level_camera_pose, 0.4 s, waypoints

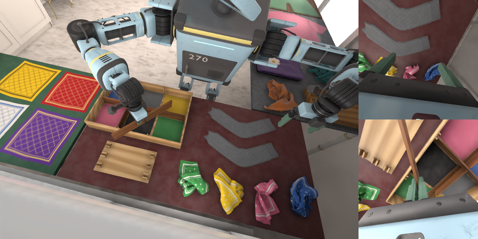R -130 647 367, 0 100 0, -62 0 78, 4. L 518 532 306, 1 100 0, 98 -1 -21, 110. Base. Camera 793, 7 86 51, 100 -9 0
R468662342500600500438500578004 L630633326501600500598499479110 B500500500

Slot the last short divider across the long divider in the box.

R477662354501600500410501543000
